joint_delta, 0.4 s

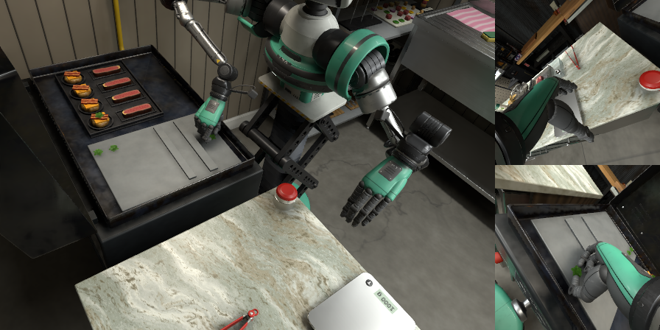R joints 103 38 -121 133 36 -62 91, 362 -26 6, 0 0 -100, 92 39 0, 11, tips 17 28 107, 18 64 108, 7 44 71, -10 40 62, -21 39 57. L joints -7 48 58 122 68 -106 -5, 322 495 194, 0 0 -100, -100 0 0, 96, tips 15 12 123, 21 -106 124, 4 -106 125, -13 -107 122, -28 -104 102. Torso joints 302. Base. Camera 943 668 848, -52 -46 -72, -76 64 14

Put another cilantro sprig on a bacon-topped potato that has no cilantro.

R566527523526586500464497t500502499i500497499m500500498r500501499l500500499 L502503502500502497502500 T498 B500500500
